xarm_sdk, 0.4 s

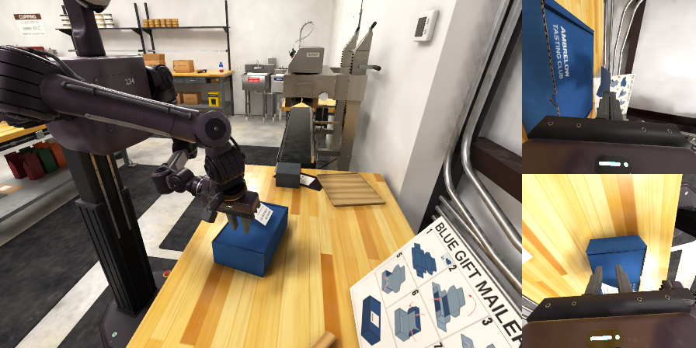R 583 -132 173, 1 26 -97, -100 1 0, 24. L 517 -4 157, 98 1 -17, 17 -1 98, 0. Base. Camera 817 -598 596, -32 83 -46, 94 35 0
right.set_servo_cartesian([583.0, -132.2, 173.4, -179.8, 15.2, -90.7])
right.set_gripper_position(183)
left.set_servo_cartesian([516.7, -3.8, 156.9, 100.0, -0.4, 90.5])
left.set_gripper_position(0)
base.move(0.0, 0.0, 0.0)

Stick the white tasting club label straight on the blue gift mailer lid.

right.set_servo_cartesian([582.7, -132.4, 173.8, -179.7, 15.3, -90.7])
left.set_servo_cartesian([520.3, -22.4, 156.4, 100.0, 0.0, 89.7])
left.set_gripper_position(3)
base.move(0.1, 0.0, 0.0)
